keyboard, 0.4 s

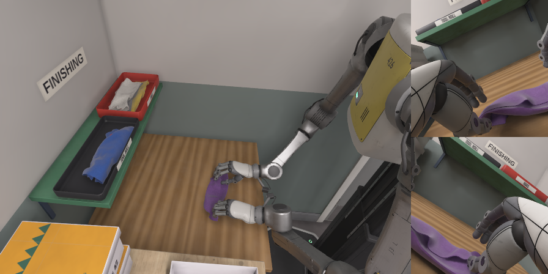R 100 840 660, -70 71 3, -71 -70 10, 30, tips 15 28 134, 25 73 135, 7 74 135, -11 74 132. L 97 842 504, -54 80 27, 82 57 -3, 27, tips 15 -29 135, 25 -72 136, 7 -72 135, -11 -72 131. Base. Camera 885, 3 66 75, 100 -4 0

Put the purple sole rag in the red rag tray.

R> a2 f4 j2 ring 0 -1 0
